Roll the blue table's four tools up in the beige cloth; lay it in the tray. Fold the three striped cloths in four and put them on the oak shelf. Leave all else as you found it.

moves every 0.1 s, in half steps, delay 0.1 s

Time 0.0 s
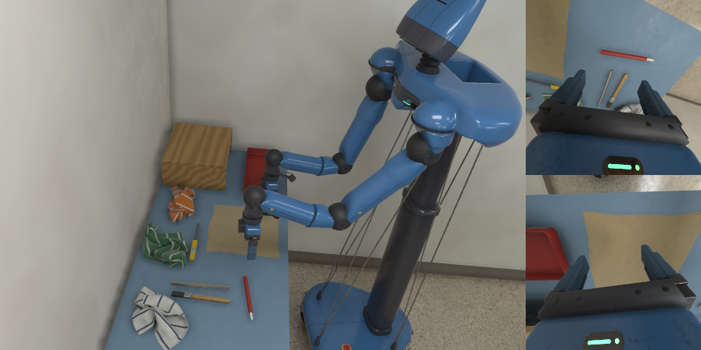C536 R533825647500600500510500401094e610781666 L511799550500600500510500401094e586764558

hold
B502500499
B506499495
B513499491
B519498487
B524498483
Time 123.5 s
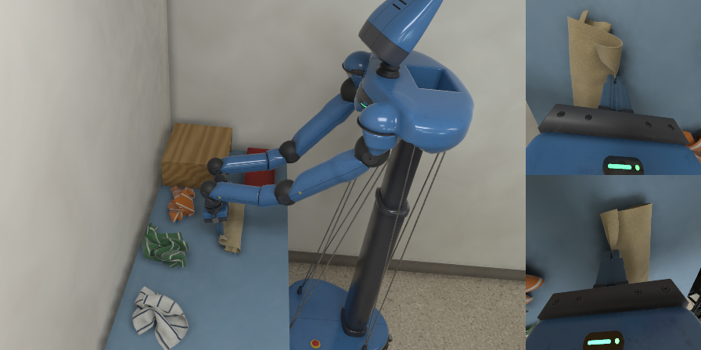C536 R488843653523597499597477495002e553771667 L484844615523597499403523505003e543765590

L500500500
hold
hold
R498502501500500500510 L500500500501500502510
R496504501501500502516 L498500499501500502515
R496502501 L498502499501500502500
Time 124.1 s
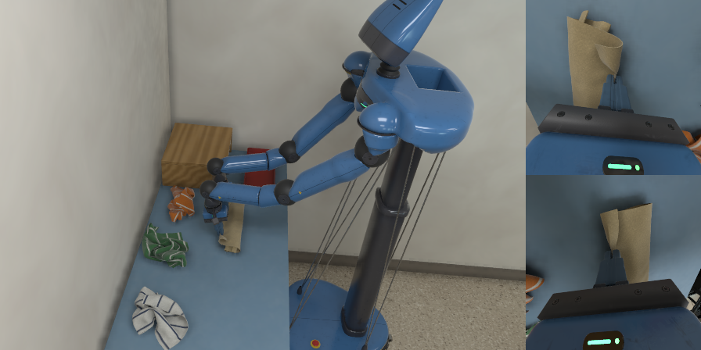C536 R488843653522597499597478495002e552771667 L484844615522598499403522505003e544766590

R498504501501500502500
hold
hold
hold
hold
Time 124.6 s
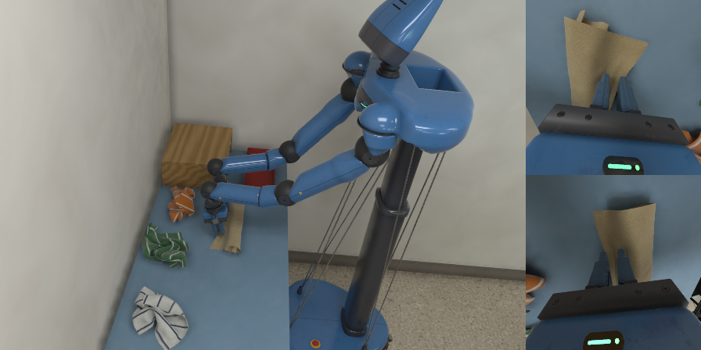C536 R487844653521598499598479495018e552771667 L483844615521598499402521505018e544766590

hold
R485504500500500506500 L486504502500500506500
R471508500499500511500 L473508502500500513500
R470508503501500512500 L470506503501500512500
R473506502501500512500 L473504502501500512500
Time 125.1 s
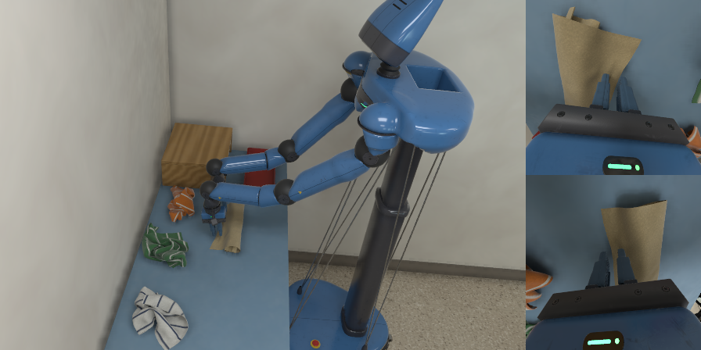C536 R483845653516599499599484495018e551770667 L480845615516599499401516505018e543765590

R479502500500500513500 L481502499500500513500
R485498500500500513506 L490498501500500513506
R494488500501500512500 L494488502501500512500
R498476501501500510512 L496476499501500510512
R500462500500500508500 L498464499500500508500
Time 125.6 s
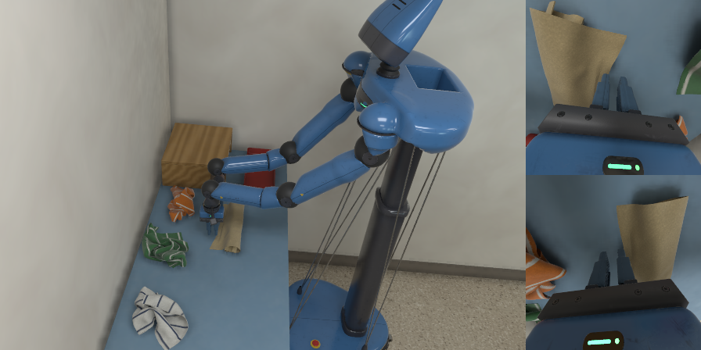C536 R479844653505600500600495495019e553771667 L476844616505600500400505505018e546768590

R500456500500500508500 L500456500500500508500
R500470500 L500470500
L500490500
hold
hold
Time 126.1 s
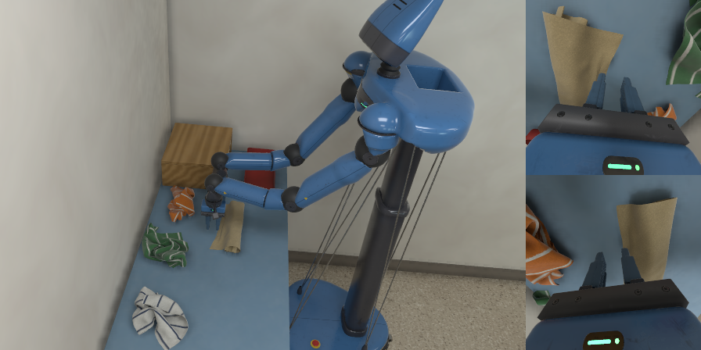C536 R479837653500600500600500495030e558775667 L475837615500600500400500505030e550772588

hold
hold
hold
R508486493 L514478469
R517474487 L526460438
